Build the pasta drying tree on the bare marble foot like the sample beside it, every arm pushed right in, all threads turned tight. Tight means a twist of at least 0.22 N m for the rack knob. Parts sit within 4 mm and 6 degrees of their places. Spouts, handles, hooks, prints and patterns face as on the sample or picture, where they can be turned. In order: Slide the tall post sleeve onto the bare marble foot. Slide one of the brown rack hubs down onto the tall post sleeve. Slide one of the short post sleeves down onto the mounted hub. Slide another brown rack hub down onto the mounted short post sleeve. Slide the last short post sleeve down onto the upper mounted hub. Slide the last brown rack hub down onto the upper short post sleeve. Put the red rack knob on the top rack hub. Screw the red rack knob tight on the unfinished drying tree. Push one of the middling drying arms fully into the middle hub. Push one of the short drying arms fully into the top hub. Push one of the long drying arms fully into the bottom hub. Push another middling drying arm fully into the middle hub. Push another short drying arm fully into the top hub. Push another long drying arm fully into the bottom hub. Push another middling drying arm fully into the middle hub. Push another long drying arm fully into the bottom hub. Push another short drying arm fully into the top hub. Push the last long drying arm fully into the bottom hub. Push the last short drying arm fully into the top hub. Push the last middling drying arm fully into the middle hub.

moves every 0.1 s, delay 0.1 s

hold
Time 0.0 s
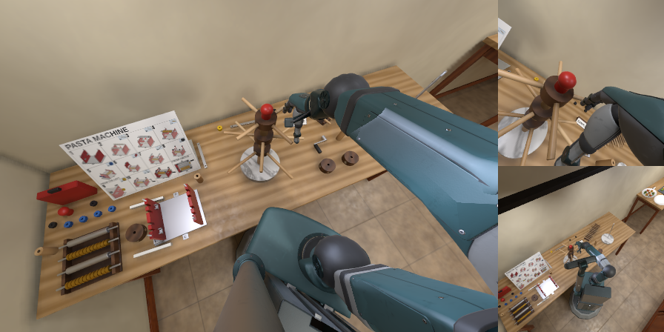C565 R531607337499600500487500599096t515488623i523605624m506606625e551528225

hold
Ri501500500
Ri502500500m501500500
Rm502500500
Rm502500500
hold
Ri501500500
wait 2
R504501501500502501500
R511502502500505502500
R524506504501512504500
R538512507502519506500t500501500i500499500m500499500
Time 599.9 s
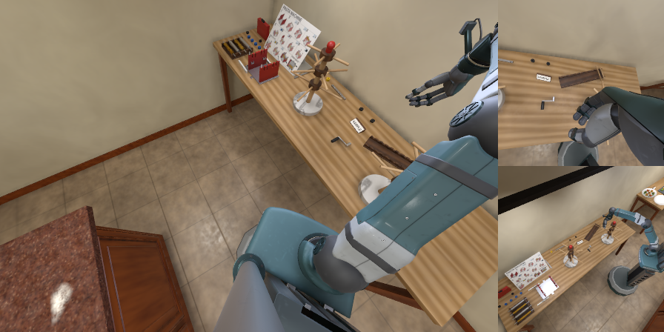C565 R638608363445582517581557487016t515532624i523562625m507563625e586549286

B500500423
B500500425
B500500429
B500500436
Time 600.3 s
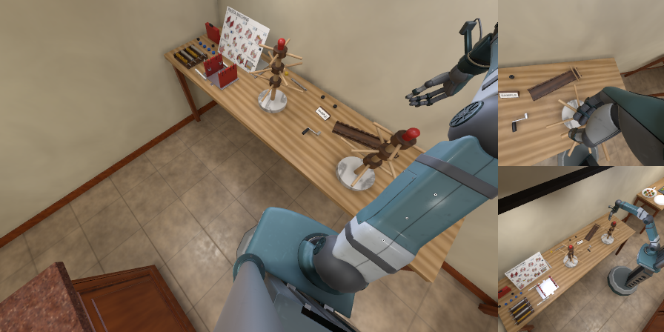C565 R638608363445582517581557487016t515532624i523562625m507563625e586549286

B500500442
B500500449
B500500457
R499500500 B500500465
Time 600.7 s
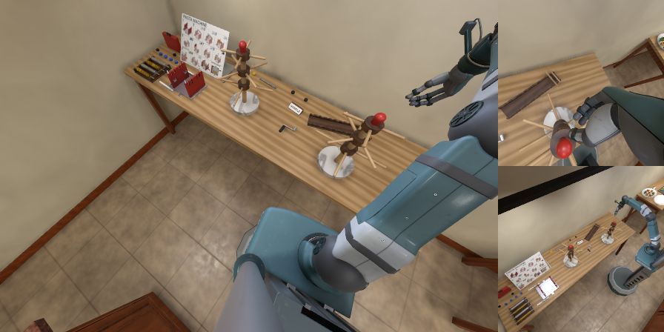C565 R638608363445582517581557487016t515532624i523562625m507563625e586549286

B500500475
B500500485
R499500501
hold
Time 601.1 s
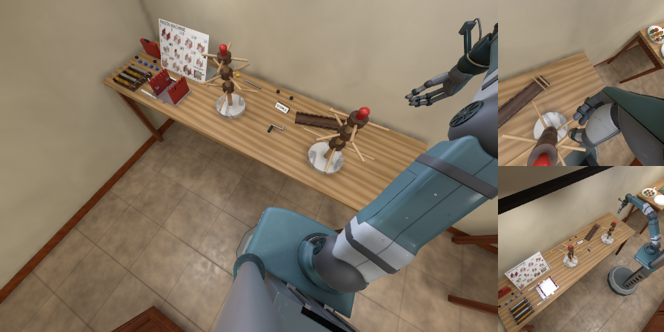C565 R638608363445582517581557487016t515532624i523562625m507563625e585549286

hold
hold
hold
B500500499
B503500494
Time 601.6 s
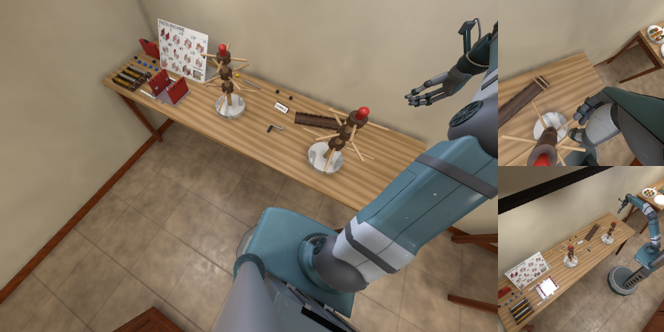C565 R638608364445582517581557487016t515532624i523562625m507563625e585549286

B507500485
B512500475
R502501501 B517499465
B521499456
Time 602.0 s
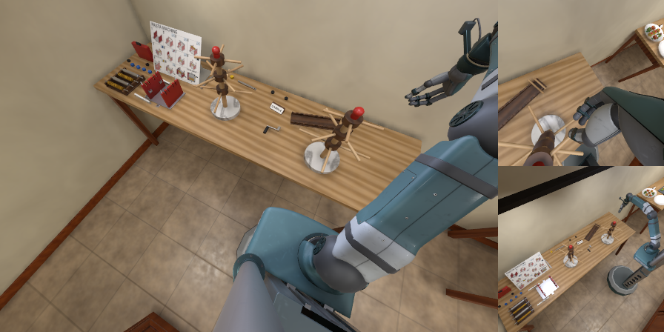C565 R638608364445582517581557487016t515532624i523562625m507563625e586549286

R502500500 B524499448
B528499442
R501500499 B531498435
B534498429
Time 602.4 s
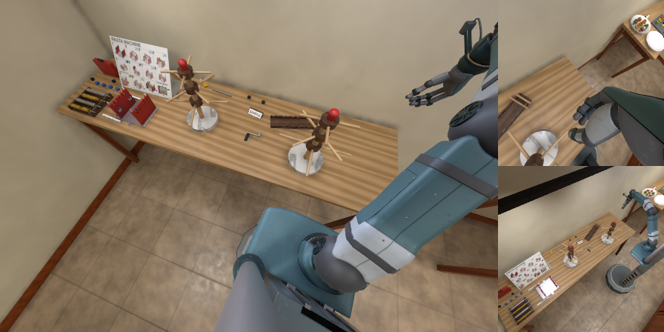C565 R638608364445582517581557487016t515532624i523562625m507563625e586549286

B535498426
B537497424
B538497421
B538497422
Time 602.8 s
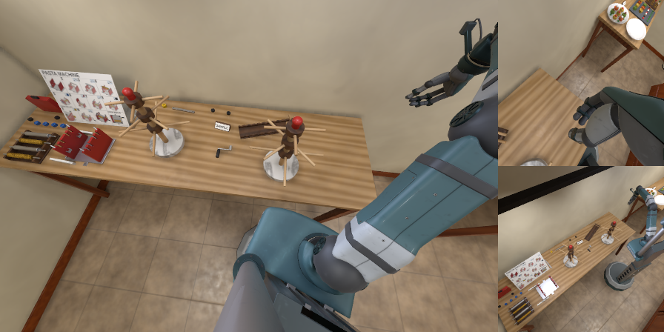C565 R639608363445582517581557487016t515532624i523562625m507563625e586549286

B537497423
B536497425
B534497429
B532498434
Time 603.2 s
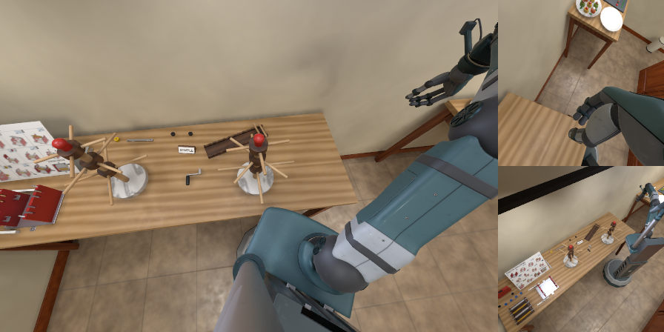C565 R638608363445582517581557487016t515532624i523562625m507563625e586549286

B529498441
B526498446
B523498453
B519499463
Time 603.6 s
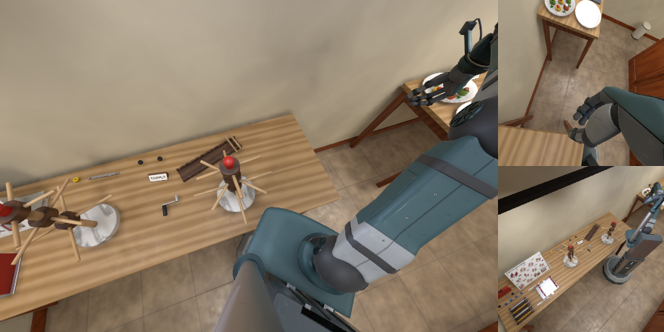C565 R638608363445582517581557487016t515532624i523562625m507563625e586549286

R499500500 B514499472
B509499480
R498499499 B504499489
R498499500
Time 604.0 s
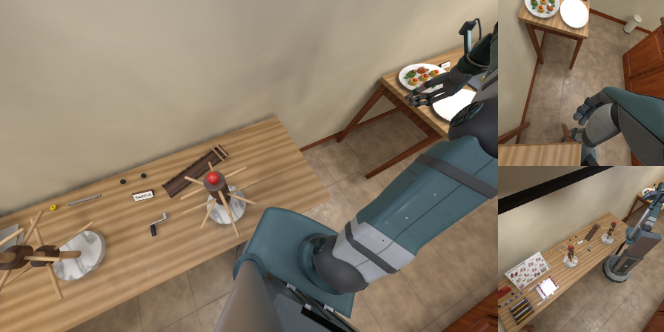C565 R638608363445582517581557487016t515532624i523562625m507563625e585549286

hold
hold
hold
R494504501500499500500 B500500500
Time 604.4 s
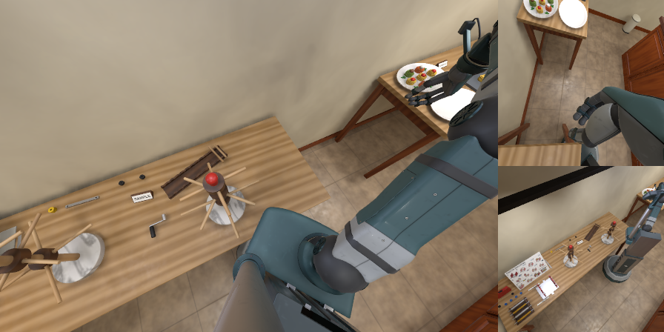C565 R638608364445582517581557487016t515532624i523562625m507563625e586549286

R485508502500498500500
R472515504500497500500
R461522505500495500500
R454525505500494500500
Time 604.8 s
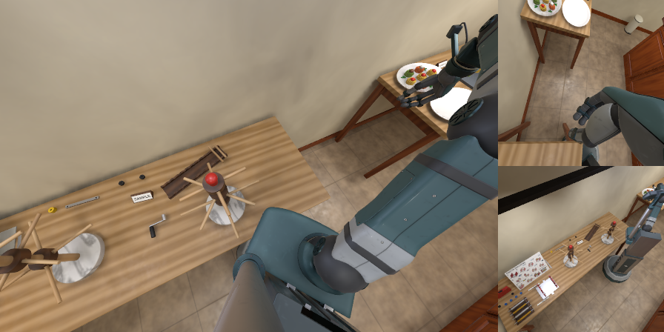C565 R631612365445582516581557490016t515532624i523562625m507563625e582546285

R450526506500493500500
R448526506500493500500
R449526506500493500500
R449526505500492500500
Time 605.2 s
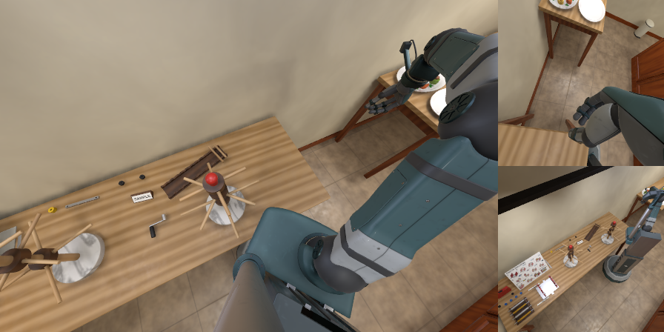C565 R610623367443582510582557498016t515532624i523562625m507563625e573542284

R448526505501492500500
R448526505501492500500
R448526505500492500500
R449526505500492500500
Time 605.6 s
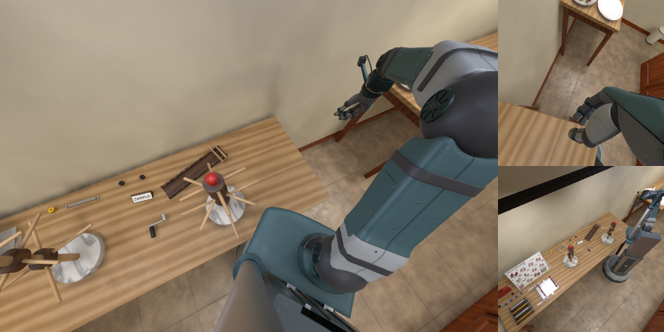C565 R587635370442582504582557509016t515532624i523562625m507563625e565540285

R449526505500491500500
R449526505500491500500
R448526505500491500500
R448527505501491500500
